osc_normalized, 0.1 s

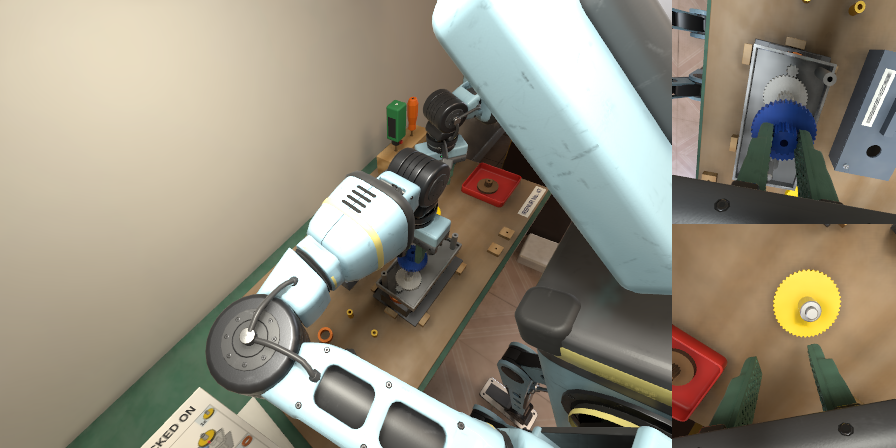R 473 -227 104, -1 0 -100, 64 77 0, 44. L 382 30 170, 0 1 -100, 100 0 0, 21. Base. Camera 210 320 706, 51 -37 -78, -74 -65 -17

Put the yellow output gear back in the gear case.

[0.000, 0.000, 0.000, 0.000, 0.000, 0.000, 0.21, -0.001, -0.036, -0.025, 0.000, 0.000, 0.000, 1.00, 0.000, 0.000, 0.000]
